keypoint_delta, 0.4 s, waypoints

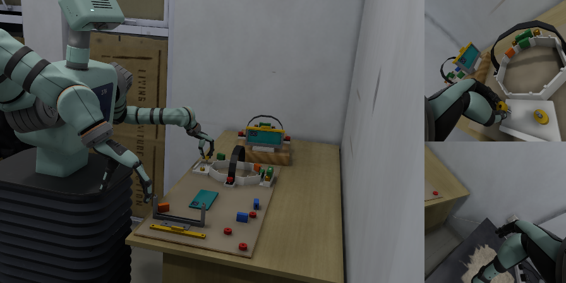R -154 379 815, 0 100 0, 97 0 -26, 81, tips 13 -10 103, 18 89 104, 3 90 105. L 14 621 1741, 6 100 -7, -88 1 -48, 10, tips 13 -27 104, 18 -52 106, 4 -46 104. Base. Camera 685, 2 30 95, 100 -6 0

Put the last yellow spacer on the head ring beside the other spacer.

R500500500 L500519499510499505492500496t502489497i499512496m500500500 B500500500
